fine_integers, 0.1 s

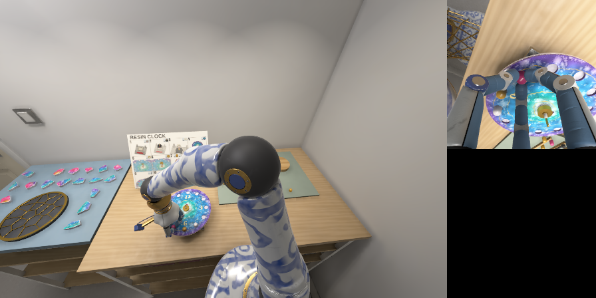R 308 318 86, 0 0 -100, 100 2 0, 10, tips 0 -12 146, 11 7 146, -12 7 146. Base. Camera 25 143 705, 77 -8 -64, -10 -99 0
30773,31769,8582,-21924,-22452,8,1044,0,-1230,14587,1125,667,14592,-1249,692,14598,0,0,0

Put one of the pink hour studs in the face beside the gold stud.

30875,31774,8558,-21916,-22457,-13,0,0,-285,14120,-66,-36,13914,-33,-16,13914,-6,2,0
